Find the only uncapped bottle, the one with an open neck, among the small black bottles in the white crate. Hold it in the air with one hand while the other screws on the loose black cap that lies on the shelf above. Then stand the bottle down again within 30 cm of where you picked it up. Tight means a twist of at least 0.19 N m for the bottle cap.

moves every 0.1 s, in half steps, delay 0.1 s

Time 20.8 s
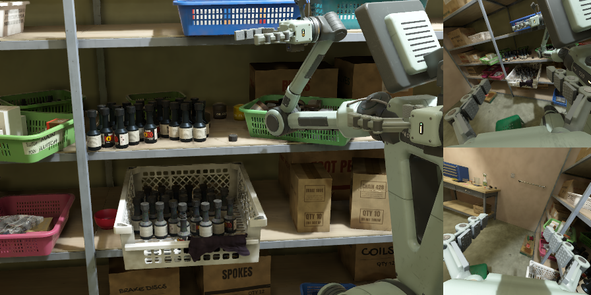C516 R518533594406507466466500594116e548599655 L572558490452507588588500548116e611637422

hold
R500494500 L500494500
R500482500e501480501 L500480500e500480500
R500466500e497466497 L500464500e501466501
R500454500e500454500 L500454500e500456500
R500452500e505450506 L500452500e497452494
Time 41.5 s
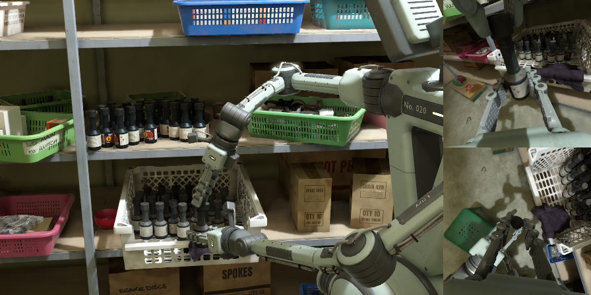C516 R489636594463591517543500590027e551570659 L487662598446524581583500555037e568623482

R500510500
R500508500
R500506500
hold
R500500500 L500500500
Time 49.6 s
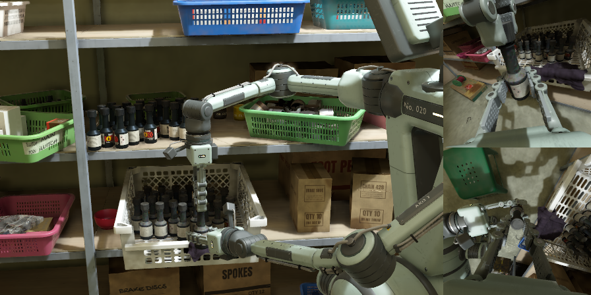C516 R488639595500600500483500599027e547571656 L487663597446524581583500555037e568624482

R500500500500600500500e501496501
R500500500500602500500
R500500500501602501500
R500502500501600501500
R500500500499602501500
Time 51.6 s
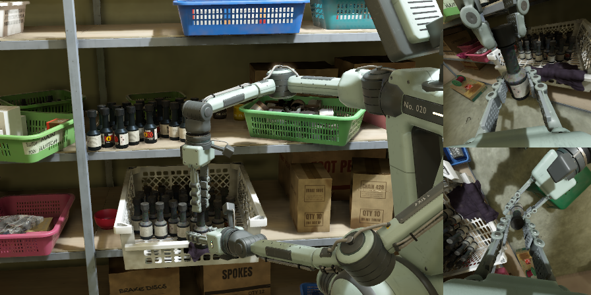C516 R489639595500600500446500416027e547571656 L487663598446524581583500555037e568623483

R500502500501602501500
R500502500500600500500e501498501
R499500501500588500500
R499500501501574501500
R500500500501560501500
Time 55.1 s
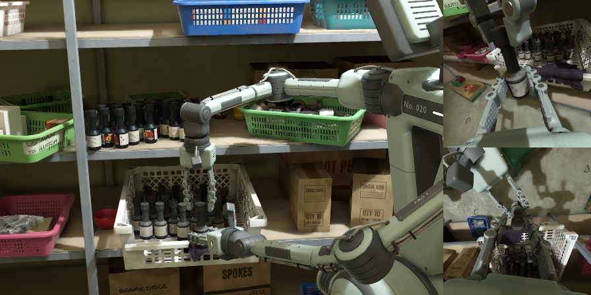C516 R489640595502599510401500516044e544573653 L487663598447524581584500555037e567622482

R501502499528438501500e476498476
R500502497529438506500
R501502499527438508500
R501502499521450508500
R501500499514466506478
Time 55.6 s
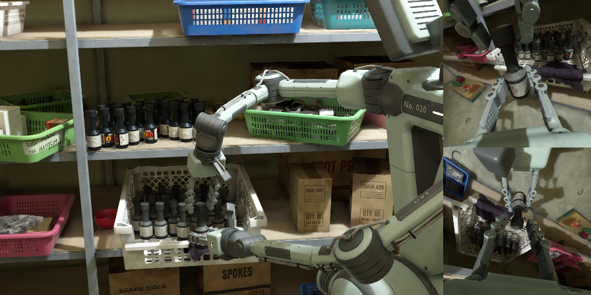C516 R489640594484593533410500457044e539573648 L487663597447524581584500554037e567621482

R501500499507482505500
hold
R500502500500500500500
R500500500
hold
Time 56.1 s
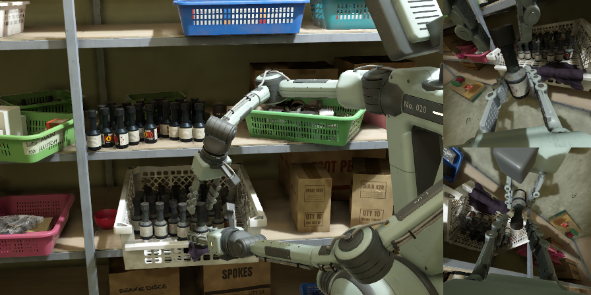C516 R489640594478591535415500447037e539574649 L487663597447524581584500554037e567621482

R500500500500500500500
hold
L500500500500500500528
R500500500500500500493
R500500500500500500504
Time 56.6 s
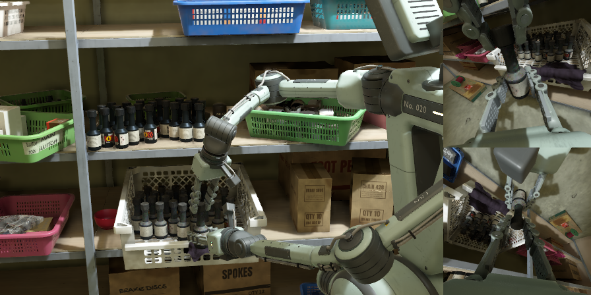C516 R489640594478591535415500447027e539574649 L487663597447524581584500555037e567621482

hold
hold
hold
hold
hold
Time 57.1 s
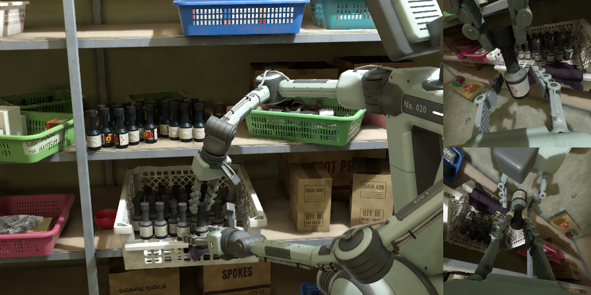C516 R489640594478591535415500447027e539574649 L487663598447524581584500554066e567621482

hold
L505498493
L511494482
L524490464
L536484445
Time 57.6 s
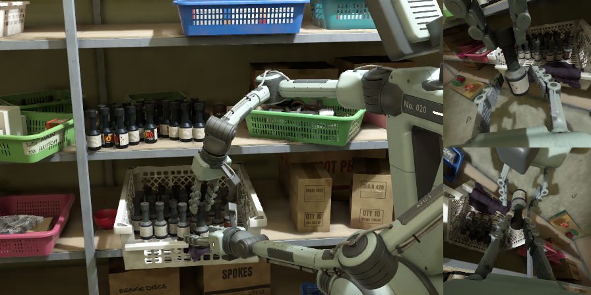C516 R489641594478591535415500447027e539574649 L489662595447524581584500555066e568623480

R497498508500498500500 L541480435
R492500521 L541480435
R481500542500496500500 L532486452
R470500562500492500500 L521492470
R464500579500490500500 L510496488
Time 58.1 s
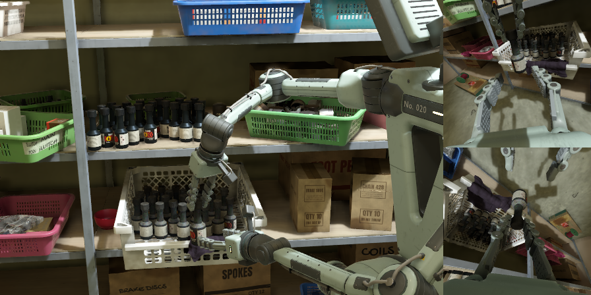C516 R486640601477591535417500445027e542573651 L499657579447524581584500555066e580630462

R461500590501490501500 L504498496
R458500596501490501500
R458500596500490500500 L500500500
R459504594500490500500
R461514593501490501500
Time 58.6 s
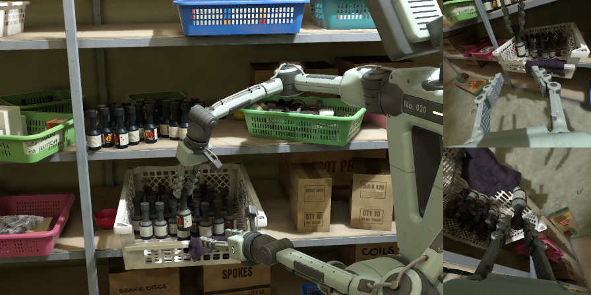C516 R475641627474591532423500437027e554571660 L500657578447524581584500555066e581630460

R464530590501490501500
R469544585500492503500
R480564573500494503500
R489580559501496501500e497502500
R495578542
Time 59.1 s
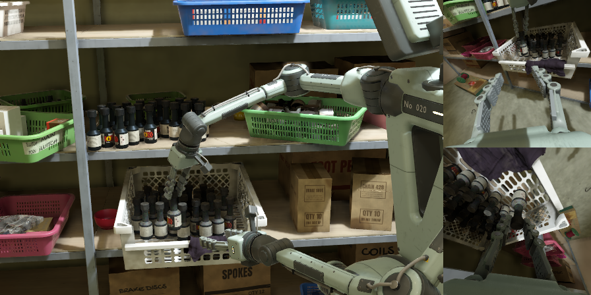C516 R466653650471591530428500431027e559571663 L500657578447524581584500555066e581630460

R497566530500498500500
R499556520
R498546513
R500536508
R500528506
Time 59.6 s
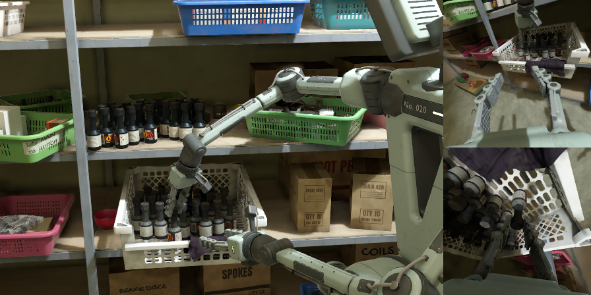C516 R466670657471591530428500430027e556574661 L500657578447524581584500555066e581631460

R500516503
hold
hold
hold
hold
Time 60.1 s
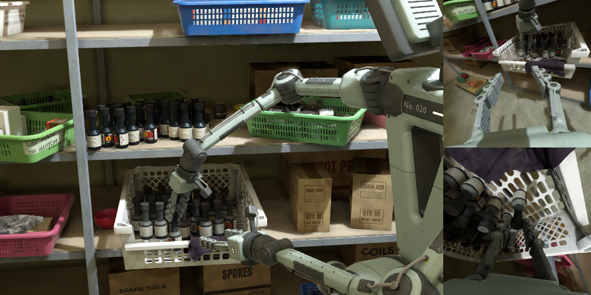C516 R466673658471591530428500430027e554575661 L500657578447524581584500555066e581631460

R500500500
R500504500
R500508500
R500508500
R500508497
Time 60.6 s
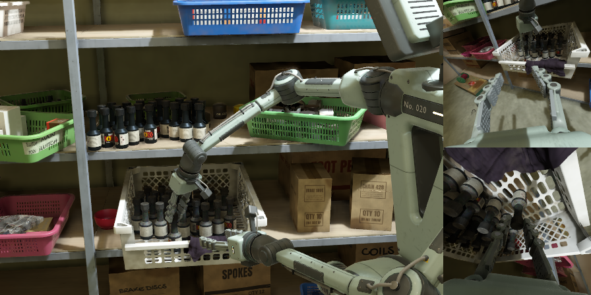C516 R466674658471591530428500430027e554575660 L500657578447524581584500555066e581631460

R500510497
R500500500
hold
hold
hold
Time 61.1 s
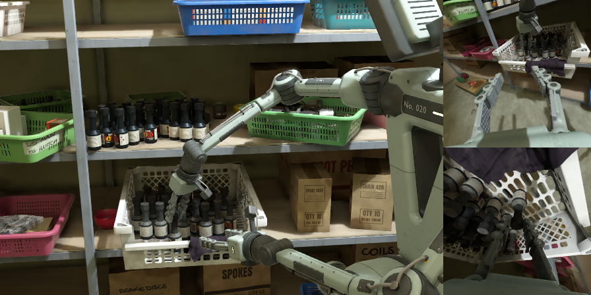C516 R466674658471591530428500430027e554575660 L500657578447524581584500555066e581631460

hold
hold
R500502500500500500525
hold
hold
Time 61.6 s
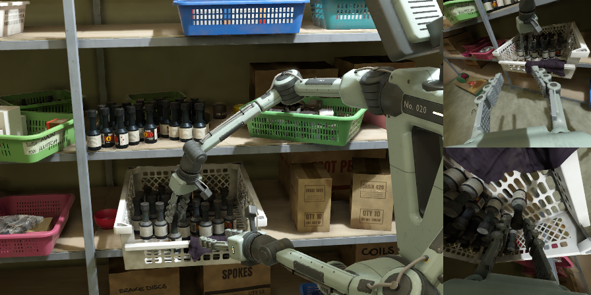C516 R466674658471591530428500430027e554575660 L500657578447524581584500554066e581631460

hold
R499500499
hold
hold
R503492497
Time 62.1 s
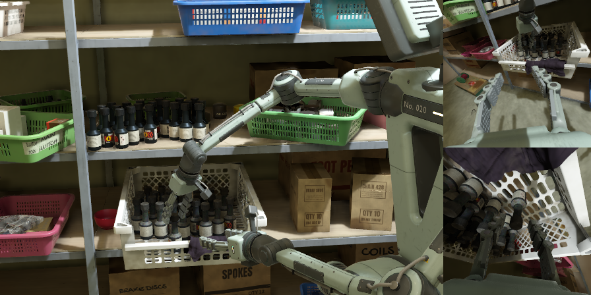C516 R466674658471591530428500430052e554576660 L500657578447524581584500555066e581631460

R507482493
R509464483
R511448471
R509436451
R503432435
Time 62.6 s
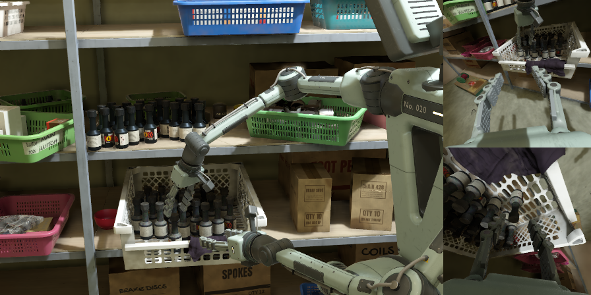C516 R468665652470591530428500430052e557573662 L500657578447524581584500555066e581631460

R499438431
R498446436
R498460453
R500476470
R501490486
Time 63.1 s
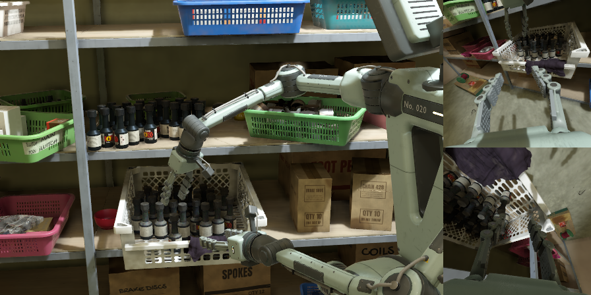C516 R468650636470591530428500430052e556571662 L500657578447524581584500554066e581631460

hold
R500500500
hold
R500500500
hold
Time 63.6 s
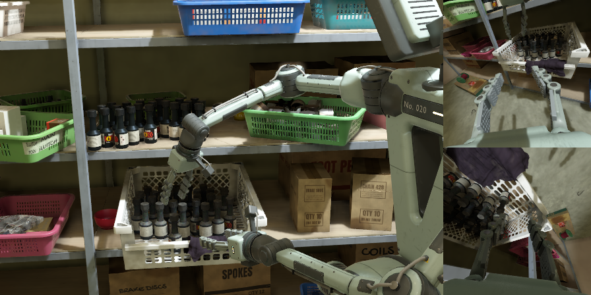C516 R468649635471591530428500430052e555571661 L500657578447524581584500555066e581631460

hold
hold
hold
hold
hold
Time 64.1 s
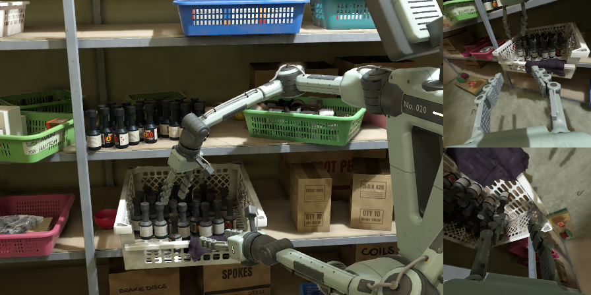C516 R468649635471591530428500430052e555571661 L500657578447524581584500555066e581631460

done
